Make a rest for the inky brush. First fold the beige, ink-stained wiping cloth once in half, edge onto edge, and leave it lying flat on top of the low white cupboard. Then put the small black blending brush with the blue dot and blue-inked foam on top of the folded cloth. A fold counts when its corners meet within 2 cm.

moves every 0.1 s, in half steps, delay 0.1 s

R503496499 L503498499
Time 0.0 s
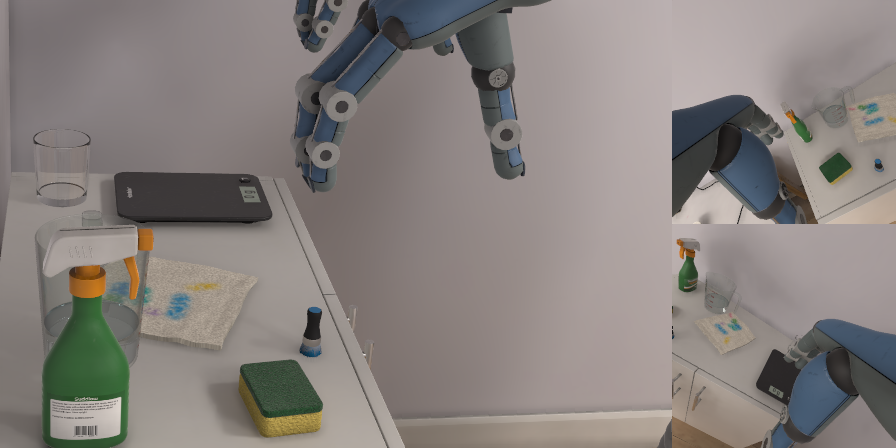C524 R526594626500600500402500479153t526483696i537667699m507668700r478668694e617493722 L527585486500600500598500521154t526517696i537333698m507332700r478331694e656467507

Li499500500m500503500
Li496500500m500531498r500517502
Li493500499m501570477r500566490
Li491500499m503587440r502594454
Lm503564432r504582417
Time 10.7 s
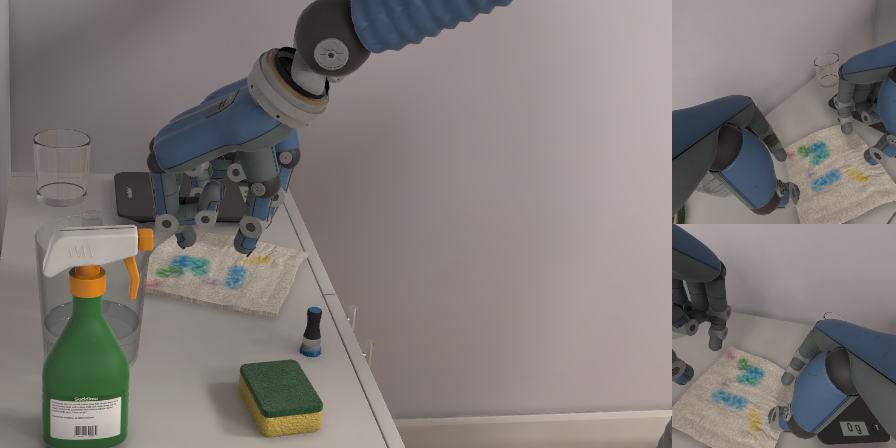C524 R484648594500597476401503515025t527539698i527611700m511570619r482564606e576517676 L479642556507598516599495485026t527461698i527389700m511430620r482435606e603523516

L500528513
hold
hold
hold
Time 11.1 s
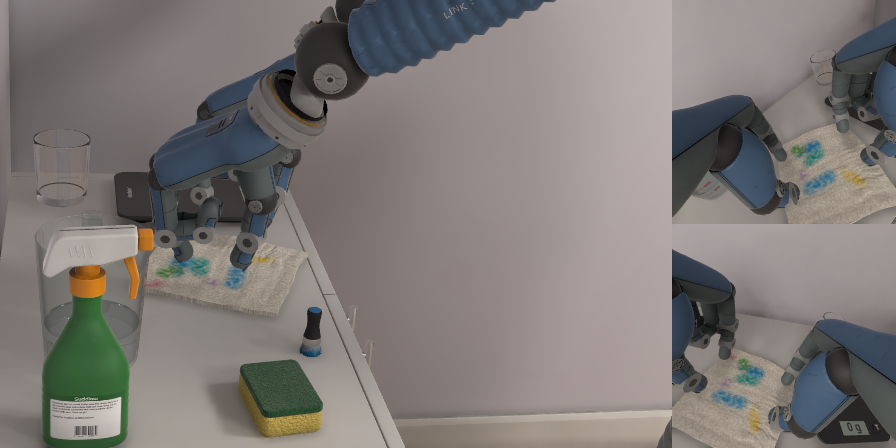C524 R484648594499597475401503515025t527539698i527611700m511570619r482564606e576517677 L479647559505598517599497485026t527461698i527389700m511430620r482435606e601527518

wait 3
R504498495 L504496495
hold
hold
L503496497
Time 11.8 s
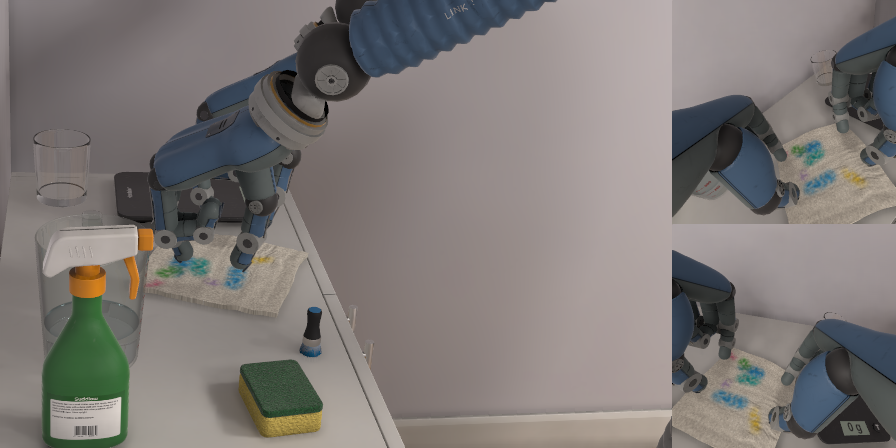C524 R484648594499597475401503515025t527539698i527611700m511570619r482564606e576518676 L479647559505598517599497485026t527461698i527389700m511430620r482435606e601527518

hold
hold
R503512497 L503512499
R503530497500502500500 L501528498500502500500
R505544498500504500500 L500544500500504500500
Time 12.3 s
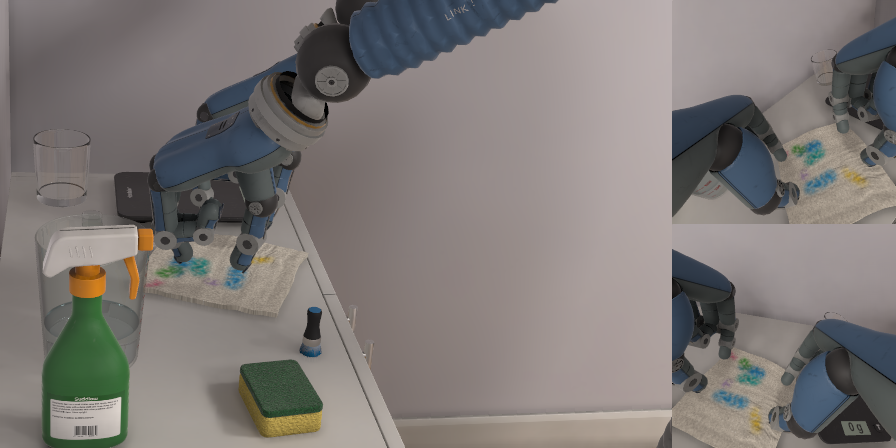C524 R484649594499597475401503515025t527539698i527611700m511570619r482564606e576518676 L479648559505598517599497485026t527461698i527389700m511430620r482435606e601527518

R505548498 L500548500
R505538498500504500500 L500540500499504502500
R505528498 L503528499
R505514498 L503514499
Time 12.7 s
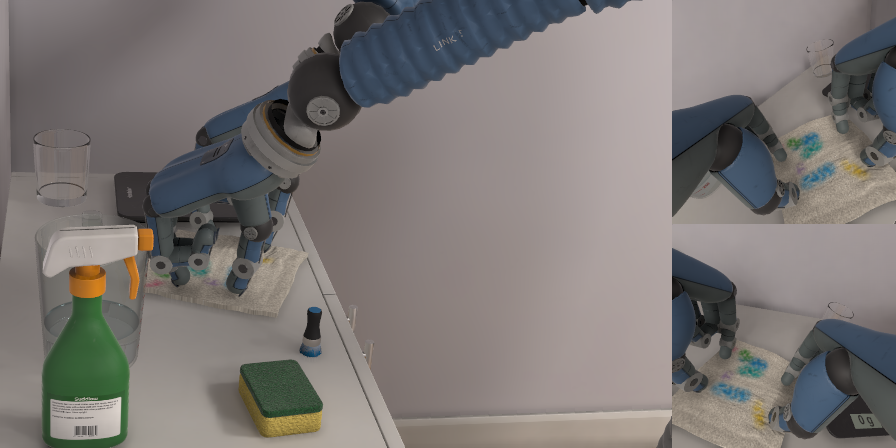C524 R484657594499597475402504517025t527539698i527611700m511570619r482564606e574522674 L478656559506598516598497483026t527461698i527389700m511430620r482435606e599534517

hold
hold
hold
Rt500505500i500497501 Lt500495500i500503500
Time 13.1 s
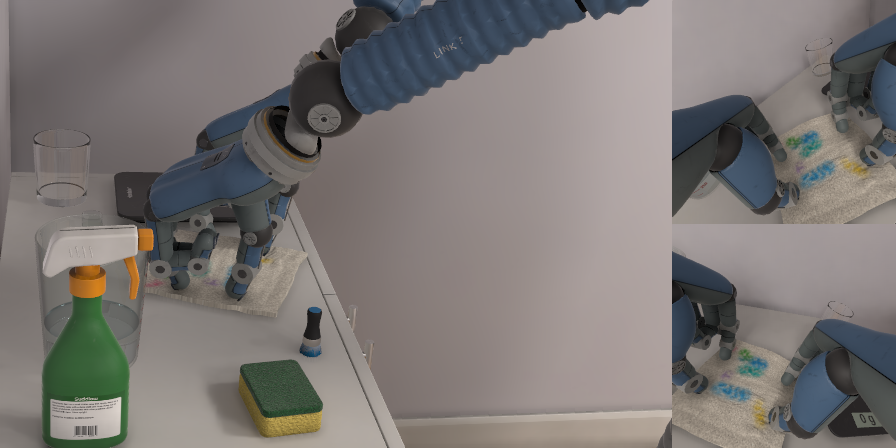C524 R484657594498597475402503517025t527539698i527611700m511570619r482564606e573523674 L478657559505599516598498483025t527461698i527390700m511430620r482435606e598535517

Rt500506500 L504504500t500494500i501504500
R505508498i501496500 L504506500t500494500
R505508498501500498500t500505500i501493500 L504506500501500498500t499495500i500504500
R507506499t500505500i501493500 Lt500495500i500504500
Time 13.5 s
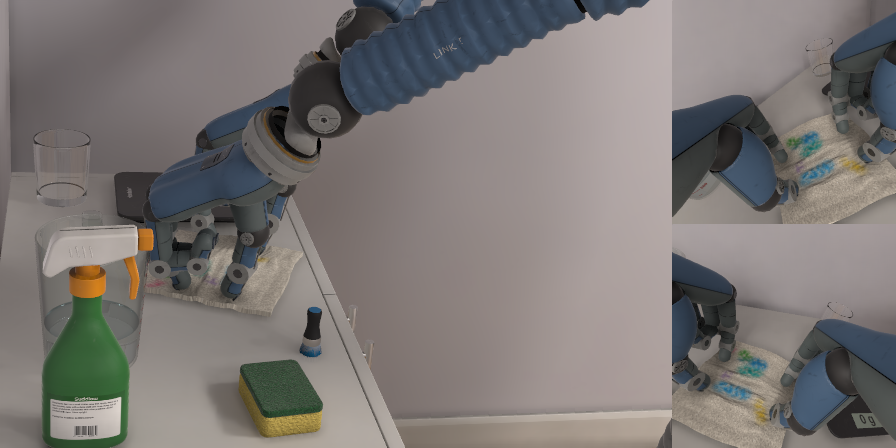C524 R484657594498597475402502517018t527544698i528608700m511570619r482564606e573523674 L478657559505599516598498483018t527456698i528393700m511430620r482435606e598535517

Lt500495500i500504500
Rt499505500i500493500 L507506499t500495500i500505500
R506506501t499505500i500493500 Lt499495500
Rt500505500i501493500 Lt499495499i500505500
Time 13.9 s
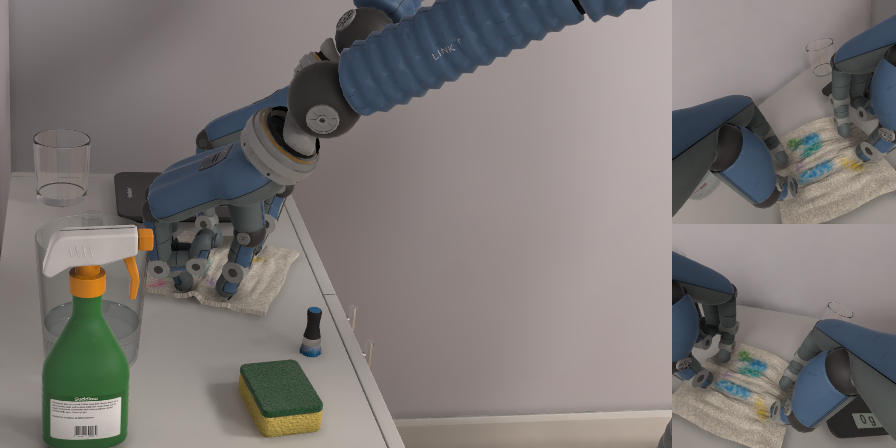C524 R484657593498597475402502517008t526551698i529599701m511570619r482564606e573523673 L477657559505598517598498483010t527450698i528397700m511430620r482435606e598536517

Rt500505500i501493500 Lt500495499i501505500
Rt500505500i501493500 Lt500495500i501505500
Rt500505500i501493500 Li501505500
Rt500506500i501493500 Lt500497500i500505500
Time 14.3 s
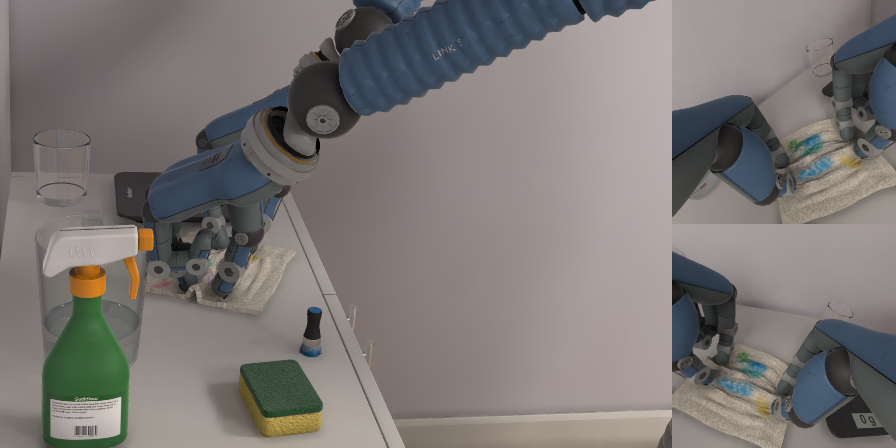C524 R484657594498597475402503517000t527556698i530591701m511570619r482564606e573523673 L477657559505598517598498483002t527444698i529403700m511430620r482435606e598536517

Rt500506499i501493499 Lt500495500i500505500
Rt499506499i500493499 L507506499i500505500
Rt499506500i501493499 Lt500495500i501505500
Rt500506498i501494498 Lt500495500i501505500
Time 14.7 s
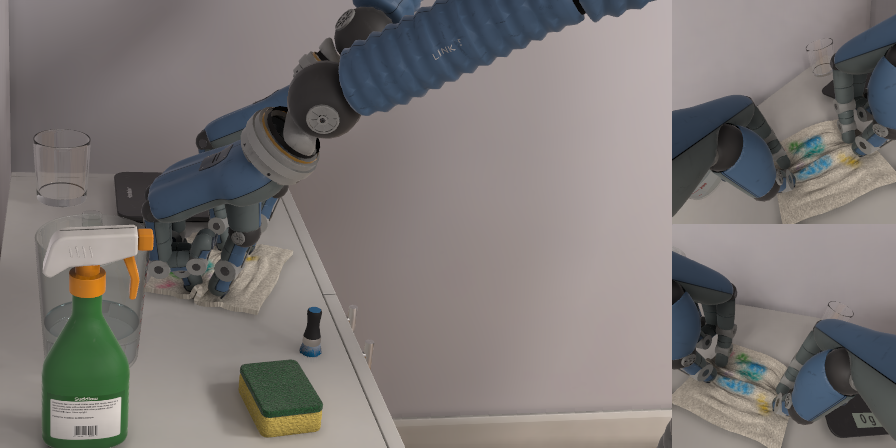C524 R484657593499597475402503517000t527559699i530586701m511570619r482564606e573523673 L477657559505598517598498483000t527441698i529408700m511430620r482435606e598536517

Rt501516495i503484495m500500496r500501496 Lt499495500i500505500
Rt501527491i504475491m500499495r500500495 Lt499494500i500505500
Rt502531490i505473490m500499495r500500495 Lt499496499i500503500
Rm500500495r500500495 L507508499t500488496i502511496m500500498r500500498
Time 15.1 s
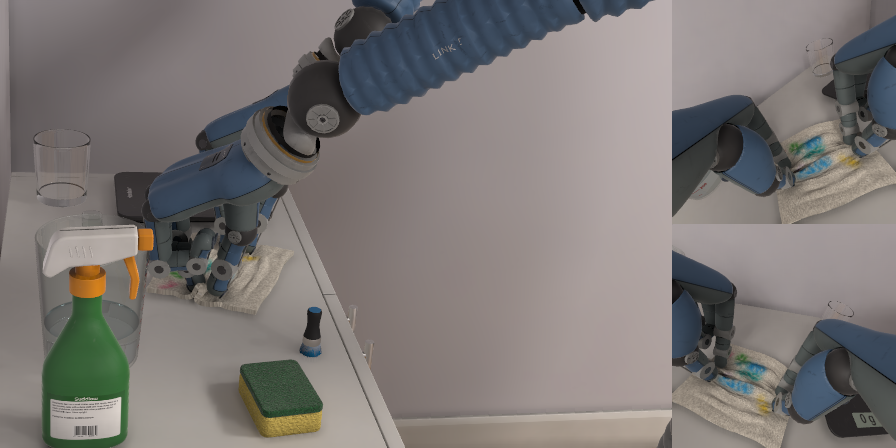C524 R484657594499597475402503517000t527559699i531583700m511569615r482565602e573523673 L478657559505598517598498483000t527438699i530411701m511430620r482435606e598536517

Rm500500495r500500495 Lt502478492i504521492m500501495r500500495
R504494502t502530489m500500495r500501495 L506498501t502470489i505528489
R501476503m500500495r500501496 L504480502m500501495r500500495
R497454503m500500495r500501496 L500456504m500500495r500500495
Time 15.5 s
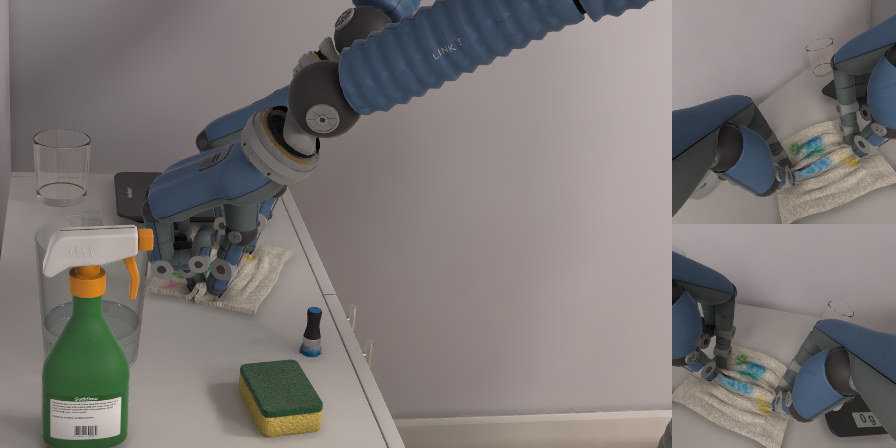C524 R484657594499597475402504517000t527560699i531583700m511569610r482565596e573523673 L478657559505598517598498483000t527437699i530411701m511431615r482435602e598536517

R493428506m500500495r500501496 L494432504m500500495
R490414507m500501496r500501496 L489412506m500500495r500499496
R487412509m500501497r500502497 L486410507m500500495r500499496
R482416510m500502497e508486510 L482416510m500500495r500499496
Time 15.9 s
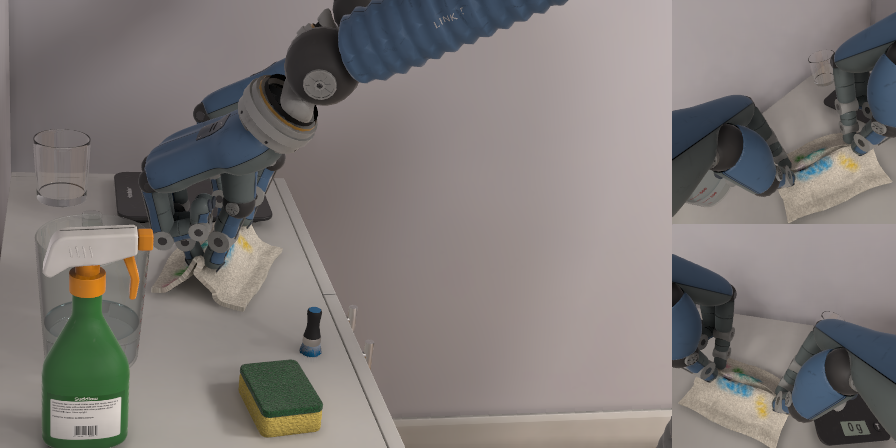C524 R482646595499597475402503518000t527560699i531583700m511570604r482567591e576517675 L476647560505598517598498483000t527437699i530412701m511431609r482435597e600531518

R478422510m500502498r499502499 L480424511m500500495r500499496
R478434510 L480434511m500499496r500499497
R481444509 L482444510r500498497
R492470507 L493468506m500498498
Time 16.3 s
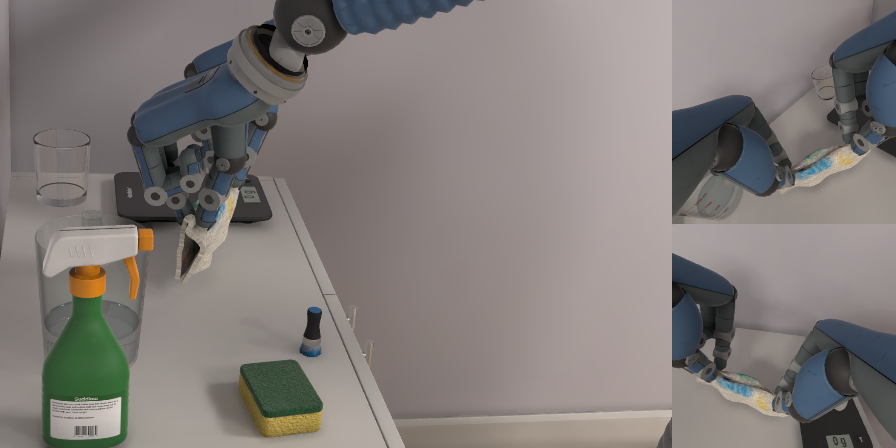C524 R478634597499597476402504517000t527560699i531583700m511572601r481569590e579512678 L472635562506598516598497483000t527437699i530412701m511430603r482433592e600528521

R505500504 L506502505m500498498r500498498
R522532501 L522532501
R534550498e484526491 L533552500
R543556498e484526491 L544556496
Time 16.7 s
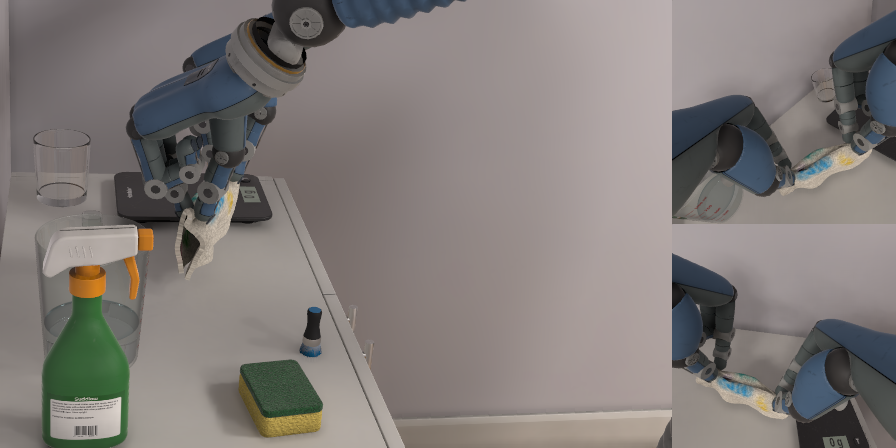C524 R479636598499597476402504517000t527560699i531583700m511572601r481569590e580512678 L473637563506598516598497483000t527437699i530412701m511428601r482431590e601528521

R553554496e485526493 L553554496
R557552495 L558550494
R561550493 L561548493
R561548493 L559546492
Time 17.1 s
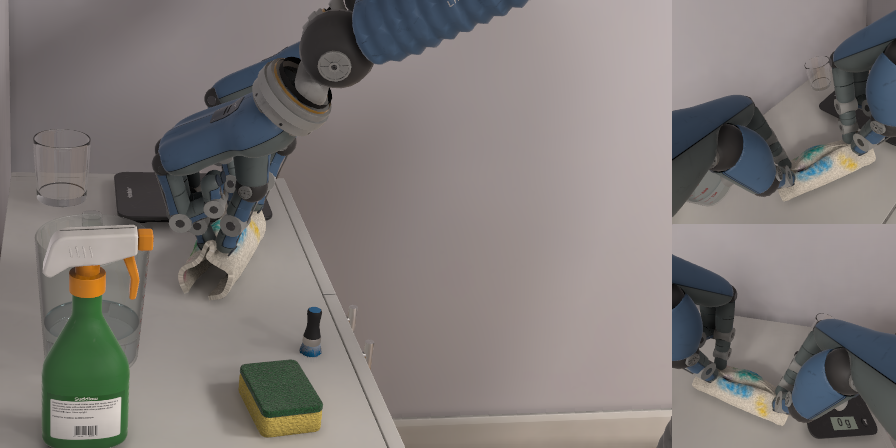C524 R487645597498597475402503518000t527560699i531583700m511572601r481569590e579513678 L481645562505598517598498483000t527437699i530412701m511428601r482431590e602525519

R560546490 L559542492
R554538492 L555538490
R547530493 L548530491
R536520494 L534518493
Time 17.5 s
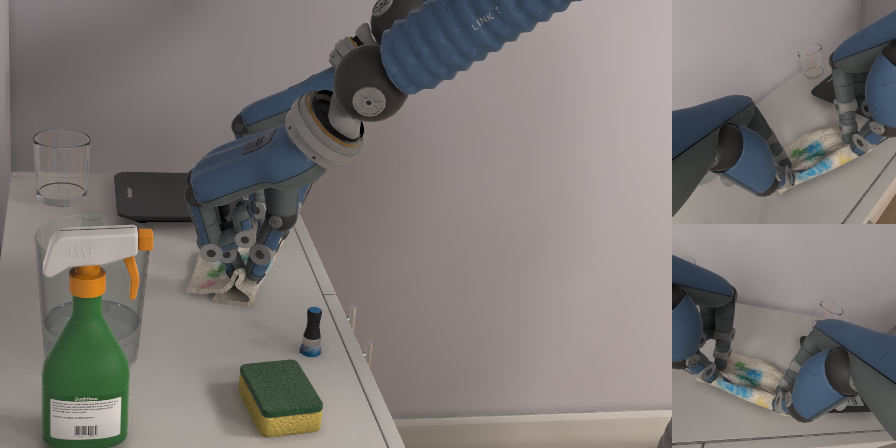C524 R496652595498597476402502518000t527560699i531583700m511572601r481569590e578516678 L490653561505598517599498483000t527437699i530412701m511428601r482431590e603521516

L520508496
hold
hold
hold
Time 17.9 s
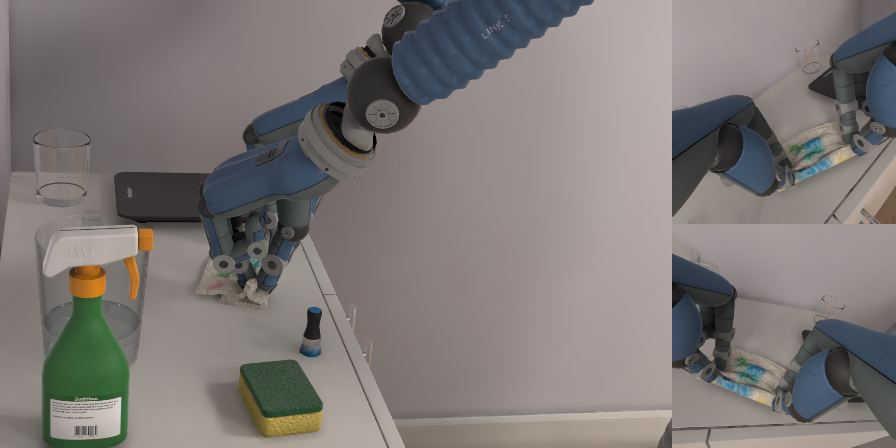C524 R499655595498597476402503518000t527560699i531583700m511572601r481569590e577517679 L493655561505598517598498483000t527437699i530412701m511428601r482431590e604521515

hold
Lt502472490i505527490r500500501
Rt501519493i502486495m500499504r501499504 L503494499t501483493i503517493m500500503r500501504
R504496500t500499497i499510500m500497511r501496510 Lt500504498i499492500m500503510r500504510
R504492500t499484499i497522499m500499511r500497510 L503490499t498519499i497484500m500502516r500501511
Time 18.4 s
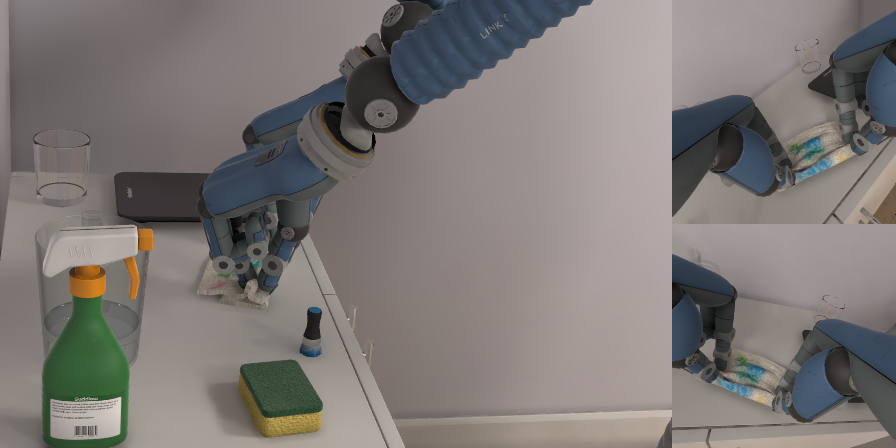C524 R499655595499597476402503517000t527560699i531584700m511572602r481569591e577517678 L493655560506598517598497483000t528437699i531412701m511428601r482431591e604521515

R504476500t499481500i497523499m500500510r500499509 L505474498t499521500i498483501r500501509
R506456501m500500504r500499508 L508450497t499518501i498485500m500500508r500501508
R511428505t500494500i499507500m500500504 L516420485499500502500t500506500i499494499m500500504
R519408515i500501500m499500504 L525404470497500501500
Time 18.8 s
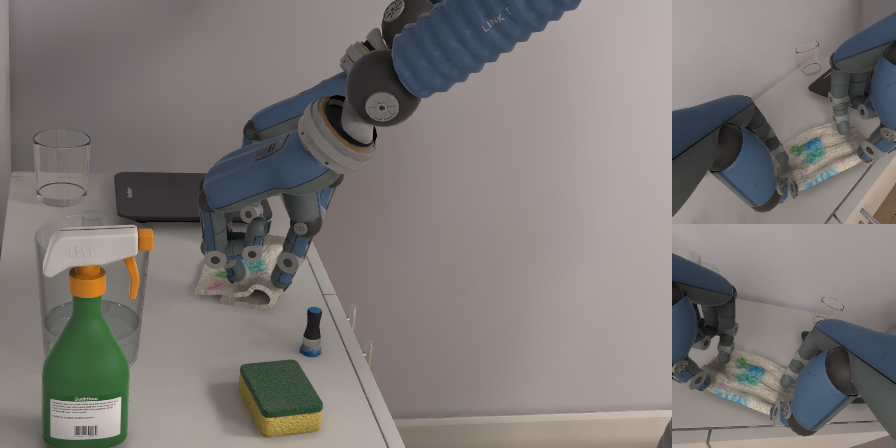C524 R499652595499597475402503518019t526543698i528606700m511570615r482566603e578515679 L493652560506598517598497483018t526457698i528395701m511430617r482434603e605518515

R530406540 L540410441488500501500
R541416565m500500503 L554432417482502501500
R548434588m500500502 L562464403480502500500
R553444597e553472595 L562486399483502499500
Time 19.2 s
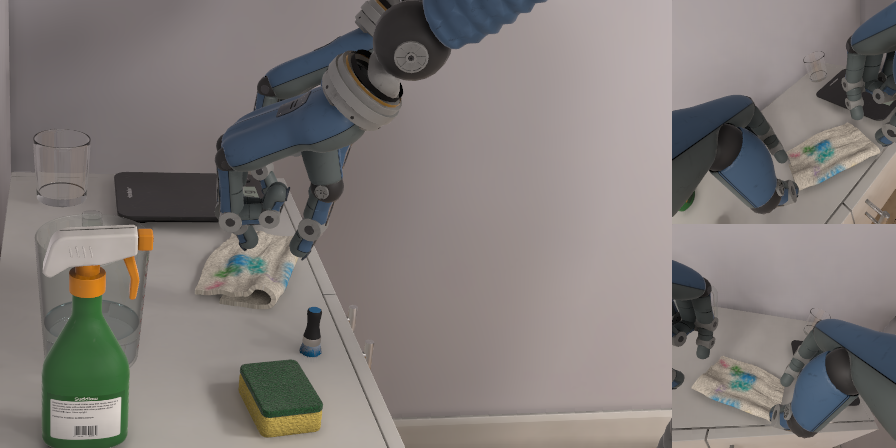C524 R504636602498597475402502518021t526542698i528608700m511570619r482564606e589502690 L500637550503599510598498483020t526458698i528393700m511430620r482435606e615501513

R551452596 L557502405486500498500
R550456589 L549508417487500499500
R544460577 L539510434490500498500
R538466566 L529508452492500498500
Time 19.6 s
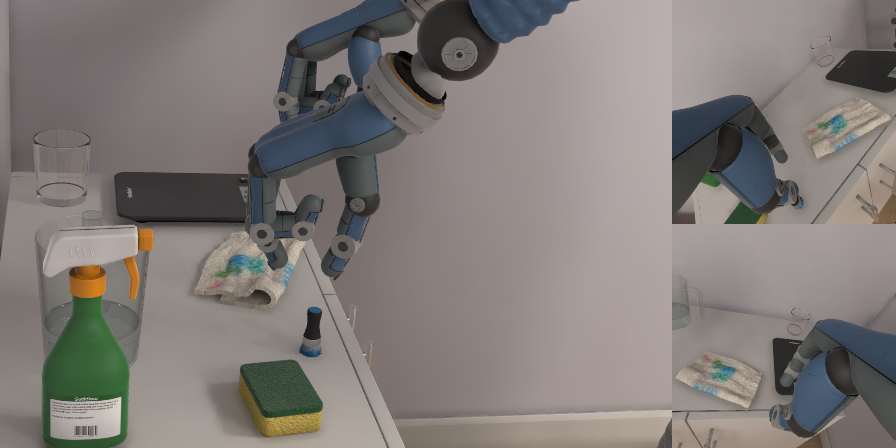C524 R511628616497597475402502518020t526542698i528608700m511570620r482564606e597499703 L508637536503600503598498483020t526458698i528393700m511430620r482435606e619497510

R531474552 L519506469
R524482539
R513488524
R508494510
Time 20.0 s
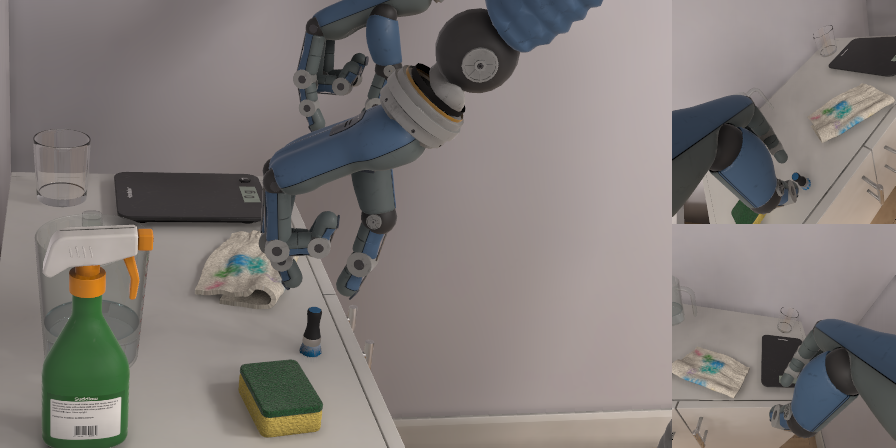C524 R517623626498597475402502518020t526542698i528608700m511570620r482564606e605497713 L511638530503600500598497483020t526458698i528393700m511430620r482435606e620495508

hold
hold
hold
R494506480501500503500t500495500i499505500 L493496515504502502500t500504500i499495500
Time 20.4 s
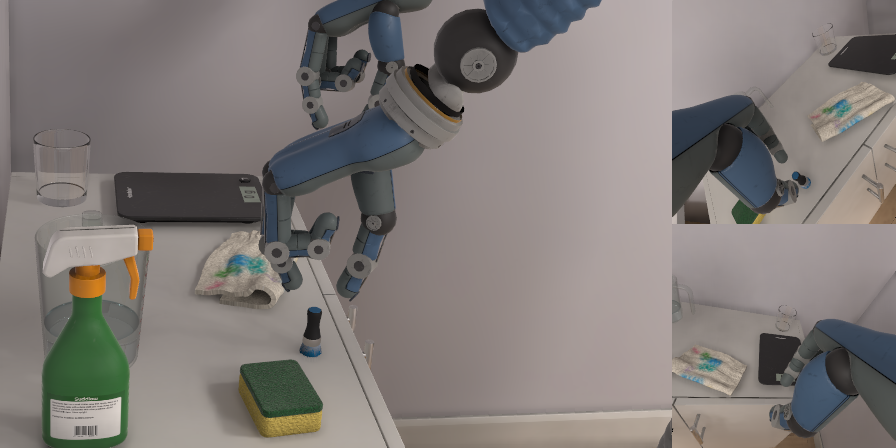C524 R517623628499597475402503517020t526542698i528608700m511570620r482564606e606496714 L511639530503600499598497483020t526458698i528393700m511430620r482435606e620495508

R483516459503500503500t500492500i499507500 L480496535508502502500t500508500i499492500
R470532431504500506500t500493500 L464498560514502504500t500507500
R458542408505502509500 L452500577520500505500
R452550394504502511500 L442500592524502509500
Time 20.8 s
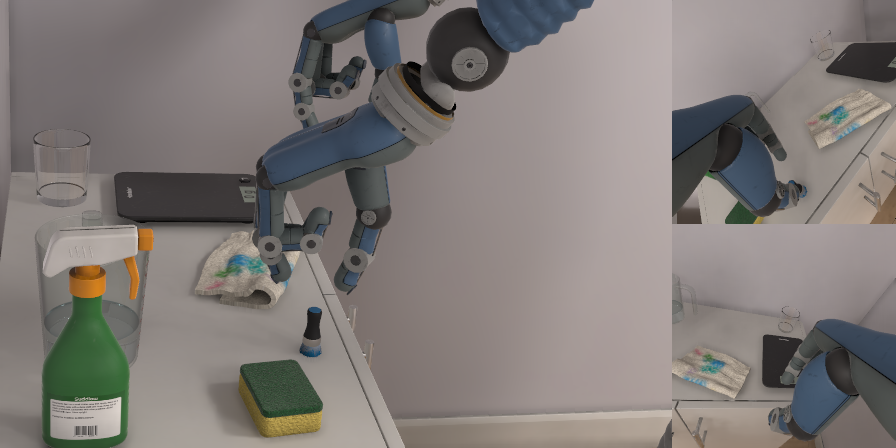C524 R515626622498597477402502518030t526536698i527614700m511570620r482564606e602497708 L508638535503600503598498482030t526464698i527387700m511430620r482435606e618498507

R450554389504502511500 L441504596526502510500
R454566393504502511500 L447522592524502509500
R461578407504502511500 L456544581521500507500
R474588433 L473564558
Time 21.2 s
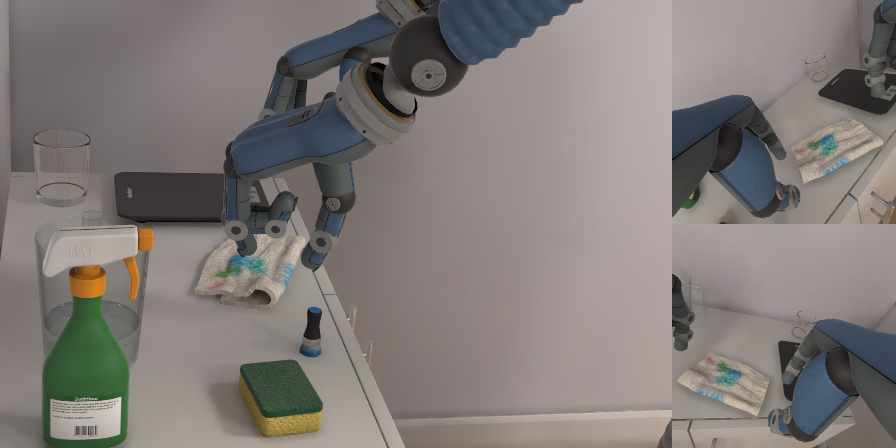C524 R505637603493598481402497519031t526535698i527614700m511570620r482564606e585505683 L497641553500599517598504480031t526465698i527385700m511430620r482435606e610510505

R484588458 L488574536
R495576478498500505500 L499564517
R501558489 L503550508
R502540495 L505534502
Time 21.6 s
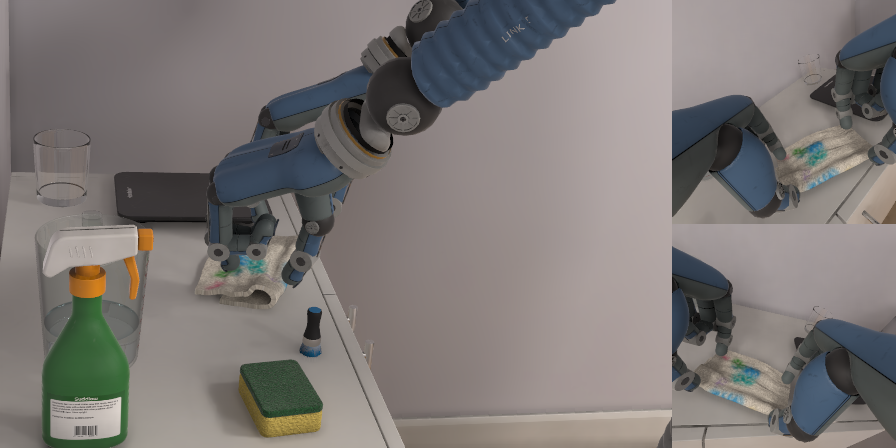C524 R501651596491598482402494519031t526535698i527615700m511570620r482564606e579513676 L494652560499598521598505481031t526465698i527385700m511430620r482435606e606518506

R502528496 L506526501
R501516498 L504516500
hold
R503500499
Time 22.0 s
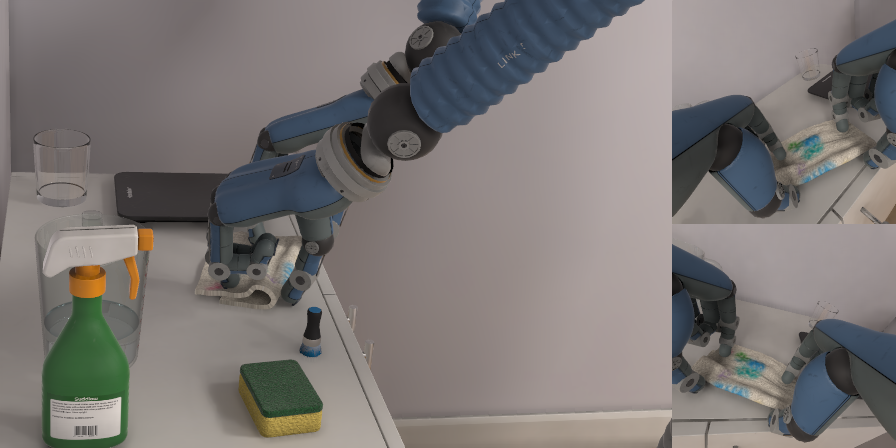C524 R501657595489598481402493519031t526535698i527614700m511570620r482564606e576518676 L494657560498598521598507481031t526465698i527386700m511430620r482435606e604522505

hold
hold
Rt500506500i500496500 Lt500495500i500505500
R504498500 L507500499
R507498499i500495500 Li500505500
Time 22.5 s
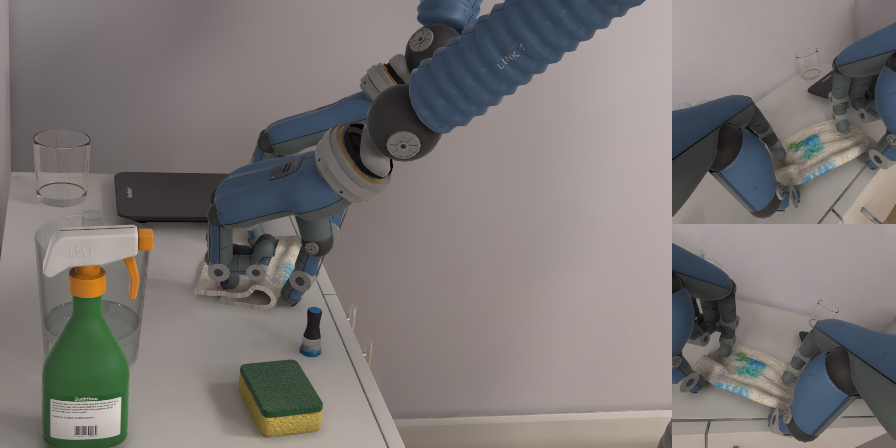C524 R501657595489598481402493519030t526536698i527614700m511570620r482564606e576519676 L494657560498598521598506481031t526465698i527386700m511430620r482435606e604522505

R510498498t500504500i500495500 L509500500t500495500i501506500
Rt500503500i500495500 L510500498
R508498497t500503500i500495500 L510500498t500496500i501506500
R507500499t500503500i500495500 L510500498t500496500i500506500
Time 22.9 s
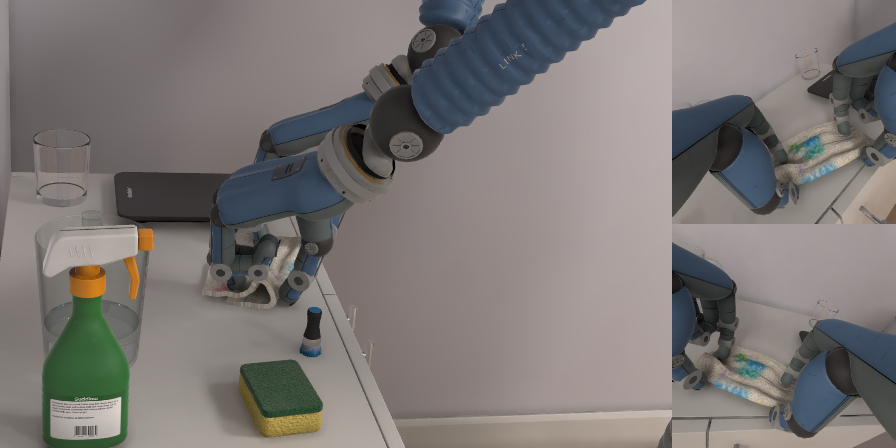C524 R502657595489598481402493519021t526543698i528609700m511570620r482564606e576519676 L495657560498598521598507481021t526459698i528393700m511430620r482435606e604521505

R508500497t500503500i501494500
R510500498t500504500i501494500 L510502498t500496500i501506500
Rt500504500i501494500 Lt500496500i501506500
R510500498t500504500i501494500 L510500498t500496500i501506500
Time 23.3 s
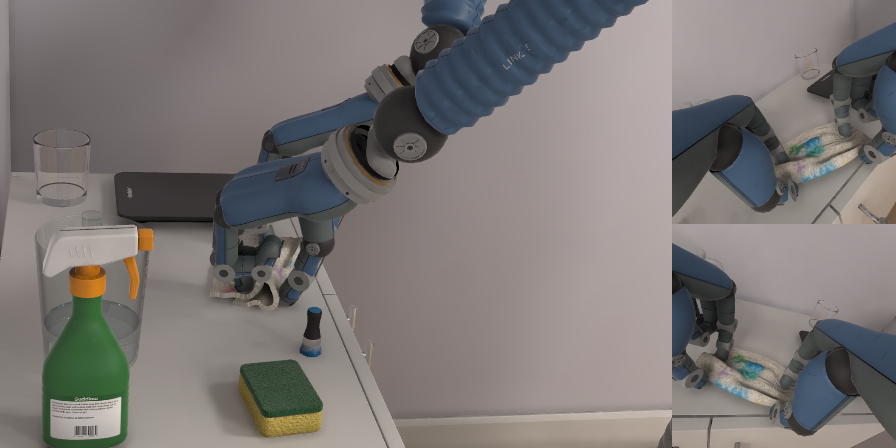C524 R503657595489598481402493519015t527546698i529604700m511570620r482564606e576519676 L496657560497598521598507481016t526456698i528398700m511430620r482435606e604521505

Rt499504500i500494500 L510500498t500496500i501506500
R510500498t499504500i500494500 L510500498t500495500i501506500
R510500498t499504500i500493500 L510500498t500495500i501506500
R510502498t500504500i501493499 L510500498t499495500i500506500
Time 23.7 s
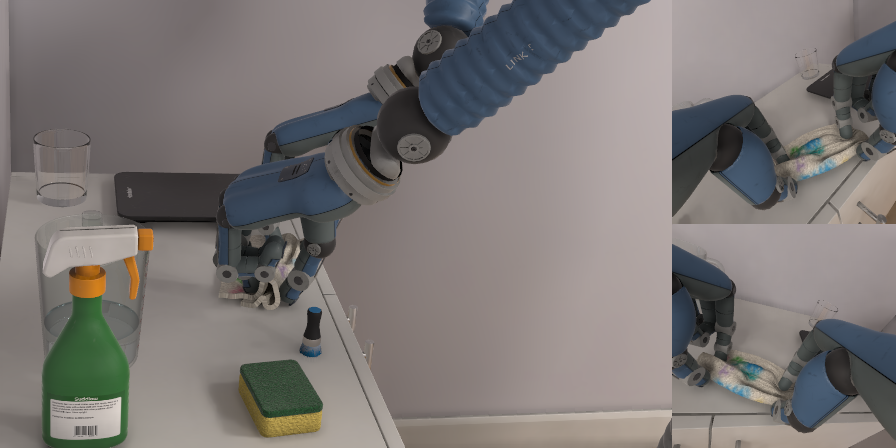C524 R503657595489598481402492519008t526550698i529598701m511570620r482564606e576519676 L497657560497598521598507481008t527451698i530405701m511430620r482435606e605521504

R510502498t500504500i501492499 L510500498t499495500i500507500
Rt500504500i501493499 Lt500495500i501507500
Rt500505500i500499500 Lt500495500i501508499
Rt500506500 Lt500494500i501509498
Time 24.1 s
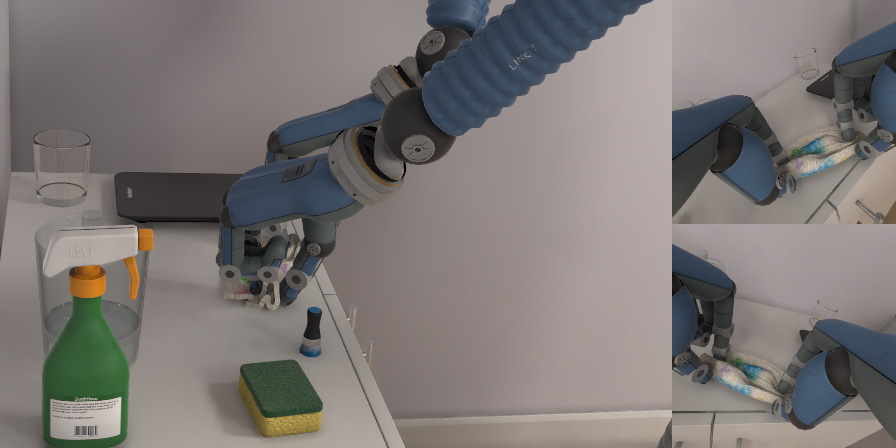C524 R504657595489597481402492519001t526554698i530592701m511570620r482564606e576518676 L498657560497598522598507481000t526446698i530411701m511430620r482435606e605520504

Rt500506500 Lt500494500i500504499
R504500500t500507500 Lt500497499i501505499
Rt500507499 L505500498500500500500t501488496i503515495m500500498r500500498
Rt501508499 Lt502478493i504525492m500501495r500500495
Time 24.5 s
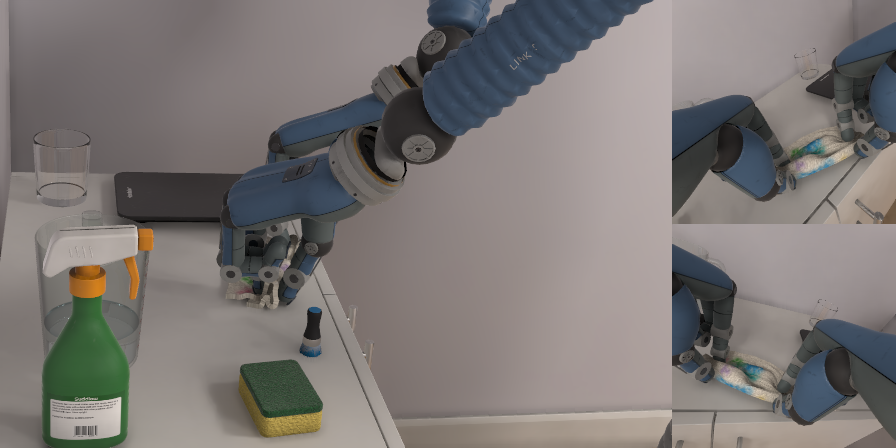C524 R505657594489598481402493519000t526558699i529593701m511570620r482564606e576518676 L498657560497598522598507481000t527444699i530412701m511430620r482435606e605520504

Rt501507498i501494498 Lt502471490i505529489
Rt502515495i502484495m500500496r500501496 Lt502470490m500501495r500500495
Rt503524491i504475491m500499495r500500495 L503500497m500500495r500500495
Rt504526490i505473490m500499495r500500495 Lt502470490m500500495
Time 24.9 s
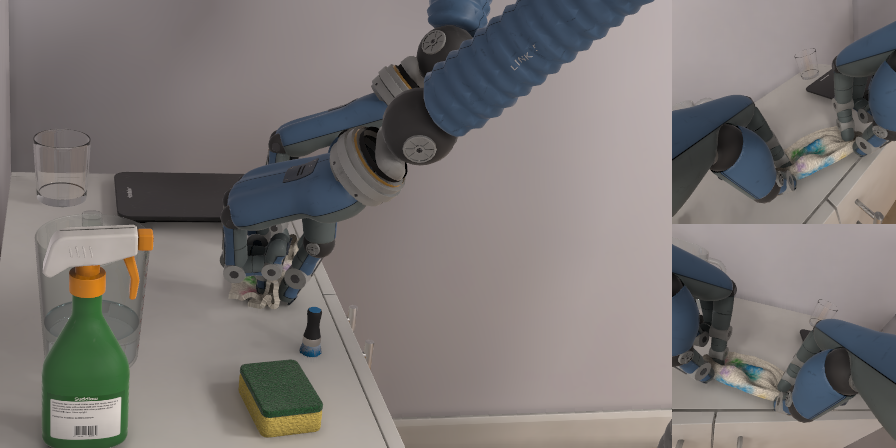C524 R505657594489598481402493519000t526561699i529593700m511570619r482565606e576518676 L498657560497598522598507481000t527445699i531417700m511431614r482435601e605520504

Rt503526491m500500495r500500495 Lm500500495r500499496
Rm500500495r500500495 Li505527489m500500495r500499496
Rm500500495r500501495 Lm500500495r500499496
R500488500500498500500m500500495r500501496 L503490497m500500495r500499496
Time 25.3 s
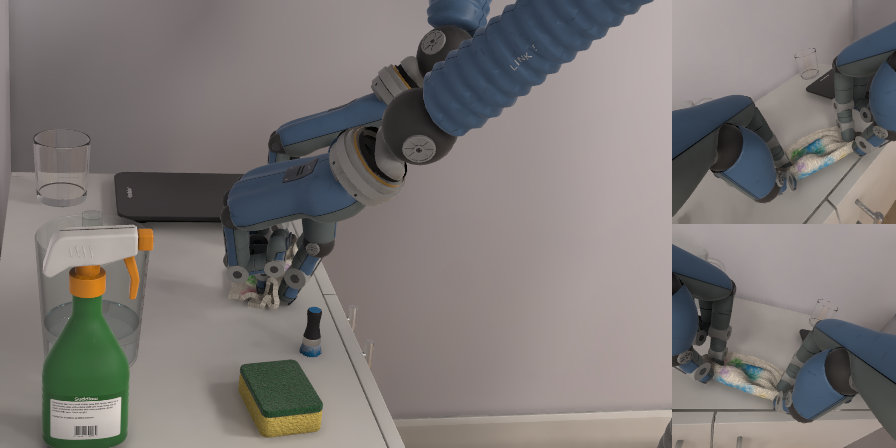C524 R505657595489598481402493519000t527562698i531591700m511570611r482565598e576518676 L498657560497598522598507481000t527445699i531417700m511431607r482434595e605520504

R496468500m500500495r500501496 L501474498m500499496r500499497
R488444501500496500500m500500495r500501496 L496452498500498500500m500498497r500498497
R479422502499496502500m500500495r500501496 L493434501501496503500t502474492i505525491
R468414503501494503500m500501496r500502497 L486424502t501480494i503518493m500498498r499498498
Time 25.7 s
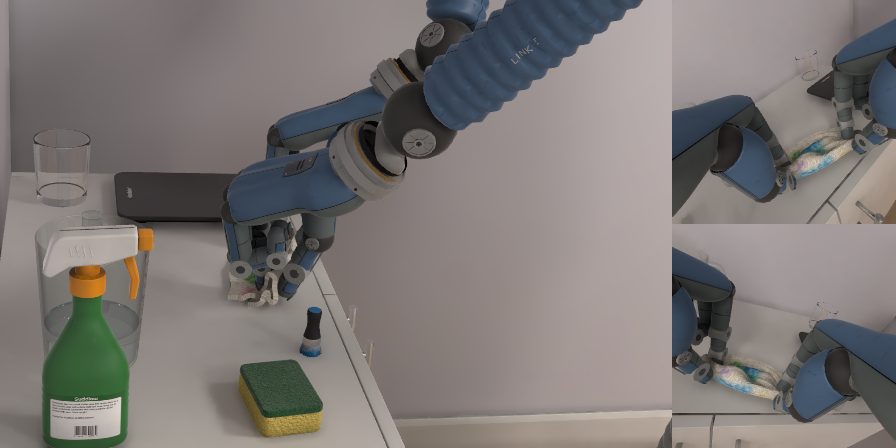C524 R504654595489597481402493518000t527562698i531591700m511570606r482566593e577516677 L497654559497598522598507482000t527444699i530416700m511430602r482433591e606518504

R454420503501492503500 L475424502501496503500t501479494i502520493
R438434500500488504500m500502498r500502499 L461432500498492504500t499477493i499522492
R426450499501482507500 L450442499500484504500t502475492i503525490
R417460499500480509500 L441452499499478506500t502481495i503518494
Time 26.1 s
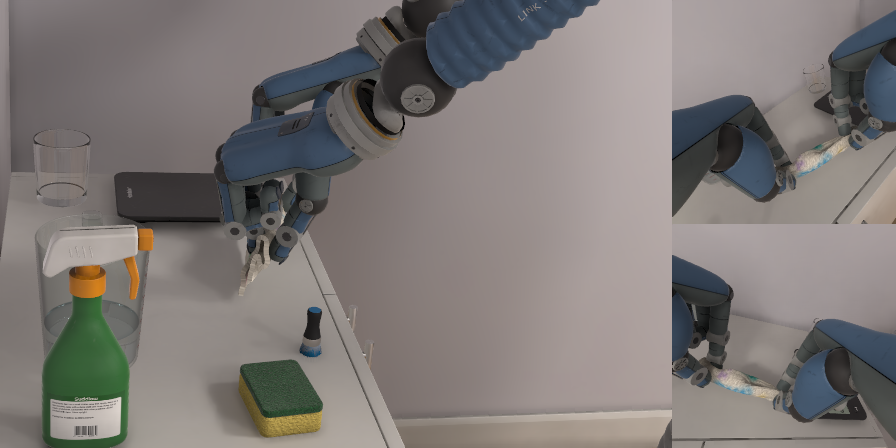C524 R495640595489597480401491512000t527562698i531591700m511572602r482569590e582509679 L492641560494597522599509486000t526444699i531416700m511428601r481431589e609511510

R414466500500480509500 L436458500500476509500t502484496i503515495
R414466500498480508500 L433462498498478510500t502483495i503518494
R415468498498482508500 L431466497498478510500t502479494i503520493
R416468497499482511500 L433468498498480508500t502476492i503522492
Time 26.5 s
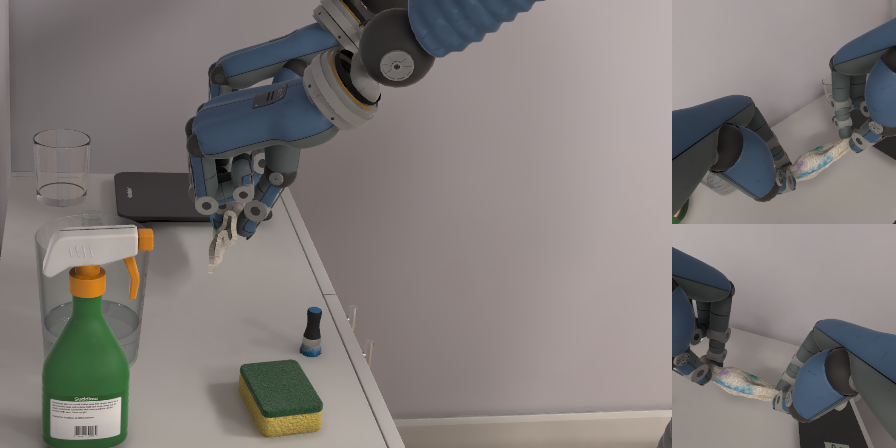C524 R482635595489597479401489502000t528562698i531591700m511572601r482569590e581509679 L482636560489597521599511497000t526444699i531417700m511428601r481431589e609511519

R419472498499484511500 L439470499498482508500t503473492i504524491
R428474498500486509500 L448474498498484508500t504471490i505526489
R441478499498490508500 L459476499498486508500t504470490i505528489
R461482498499492506500 L473482501
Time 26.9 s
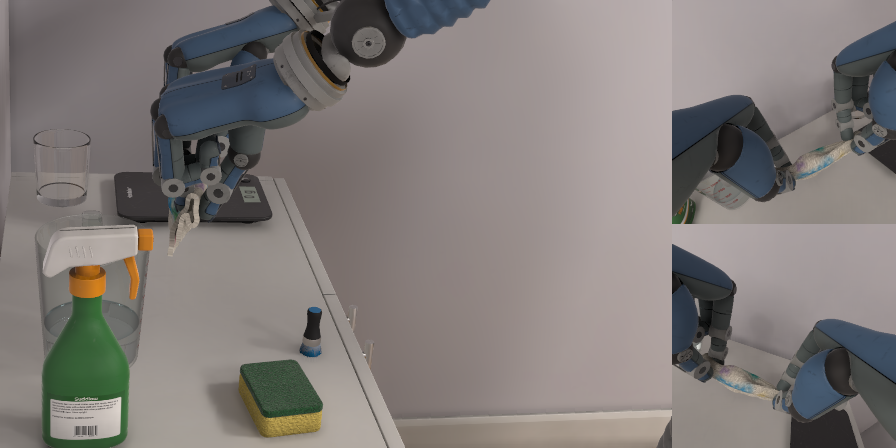C524 R468631595488597478401486491000t528562698i531592700m511572601r482569590e580511675 L471631560484597520599514507000t525444699i531417700m511428601r481431589e607514531

R480488500
hold
Lt503476493i503521492
Lt502483495i502515495m500499499
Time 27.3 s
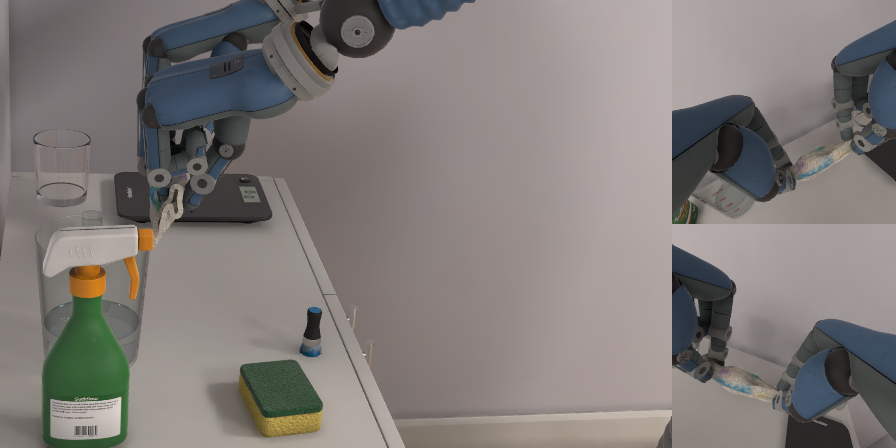C524 R462629595487596477402484488000t528562698i531592700m511572601r482569590e579512673 L467629560482597519598516511000t526444699i532417700m511428601r481431589e607516536

R504500500499502502500 L503496497499498502500i501514495
Lm500500501
L503496499m500501501
hold
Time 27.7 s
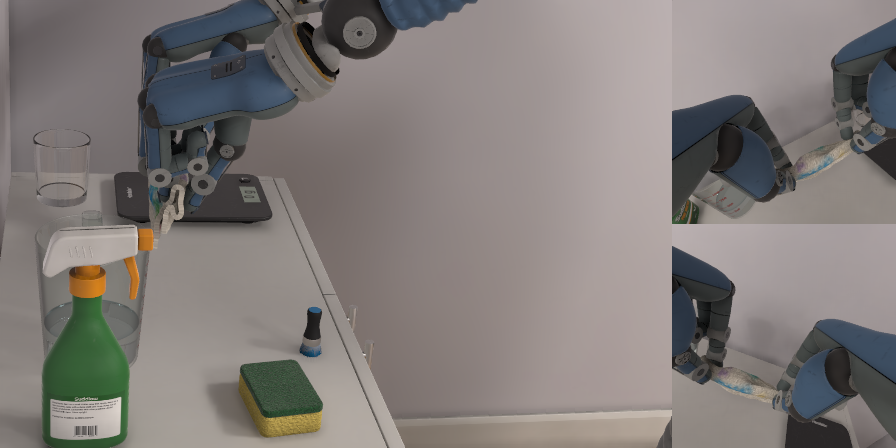C524 R462629595486596477402483488000t528562698i531592700m511572601r482569590e579512673 L467629560481596518598517512000t525445699i531418700m511427600r481431589e607516537

R507498499
hold
hold
L503496497
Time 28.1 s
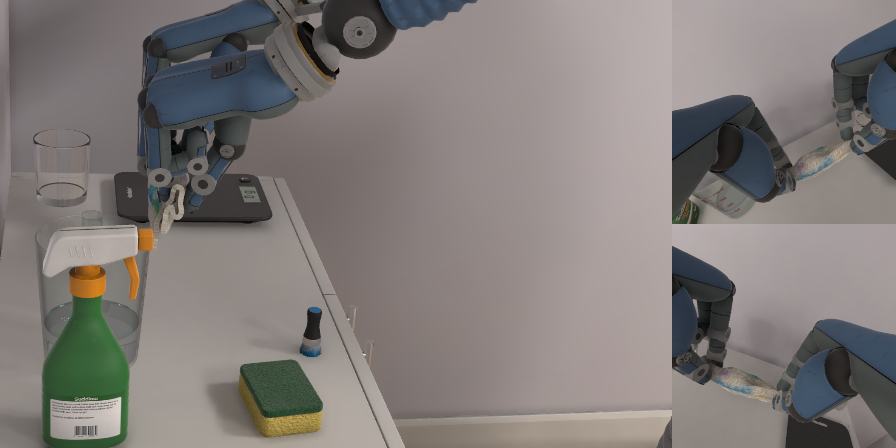C524 R462629595486596477402483489000t528562698i531592700m511572601r482569590e579512674 L467629560481596518598517512000t525445699i531418700m511428601r481431589e607516537

hold
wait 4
R523506502501500494500 L520504500502500495500
R541512506501500487500 L538512504503500488500
R562522509505500480500 L560520508504500482500
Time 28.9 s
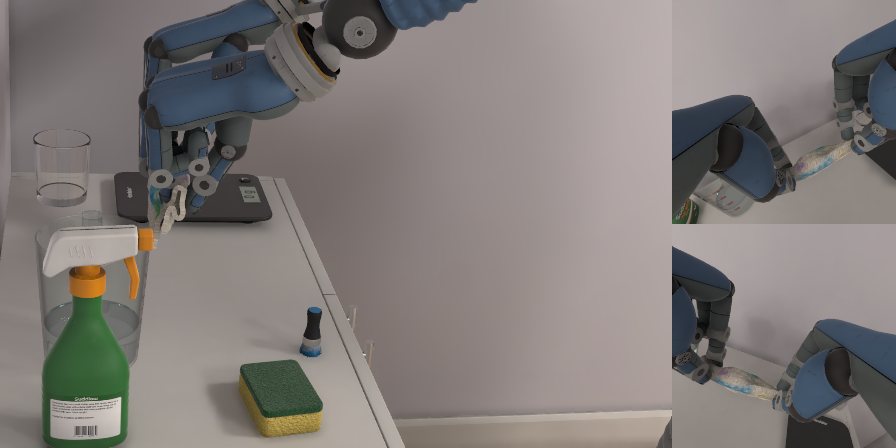C524 R464631596489597477402486489000t528562698i531592700m511572601r482569590e580511673 L469630560484597519598514512000t525445699i531418700m511428601r481431589e608515537

R576526513505500476500 L575524510503500475500i502513496
R586530513506498472500 L584528514504500471500
R593534514505498469500 L587532516503502469500t503479494i503515495r500500501
R592534511503498469500e483546561 L587534516503502469500t503477493i503518493
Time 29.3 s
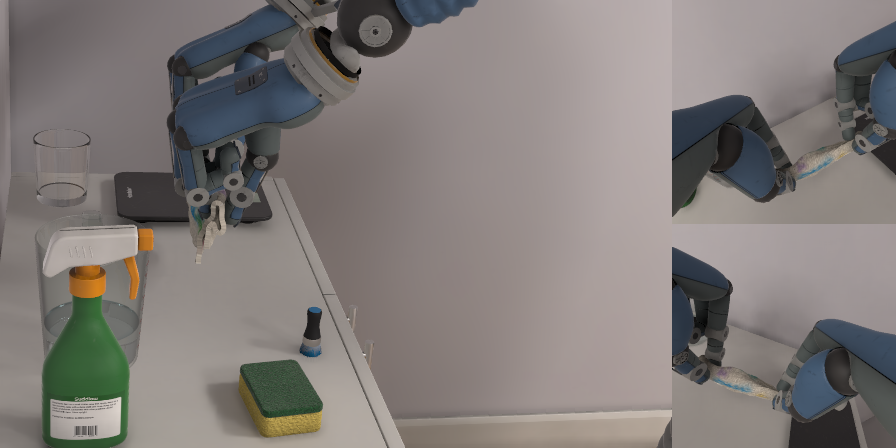C524 R478636598502598479401500489000t528562698i531591700m511572601r482569590e581509676 L482636563498598521599500512000t525445699i531418700m511428601r481431589e610511537

R592534511503498469500e482550558 L586534513503502469500t503474492i503520492
R587532511503498469500e481550551 L583532511503500469500t504472491i504523491
R581530511504498471500e483548543 L578530512504500471500t504471491i505526490
R567524508503498475500 L566524510503500475500t504470490i505528489
